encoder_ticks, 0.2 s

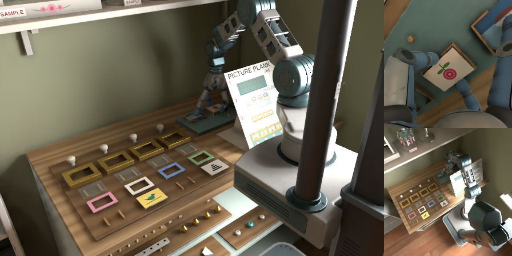R joints 38 -32 44 91 0 46 -6, 625 -150 37, 0 0 -100, 100 1 0, 52, tips 0 -35 157, 112 0 148, 0 36 157, -111 0 148. Torso joints 546. Base. Camera -375 694 645, 72 -51 -48, -59 -80 -4
2484,1681,2544,3079,2050,2569,1974,52,0,-35,157,112,0,148,0,36,157,-111,0,148,546,0,0,2048

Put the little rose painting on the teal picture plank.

2484,1681,2544,3079,2050,2569,1974,52,0,-36,157,112,0,148,0,37,157,-111,0,149,546,0,0,2048
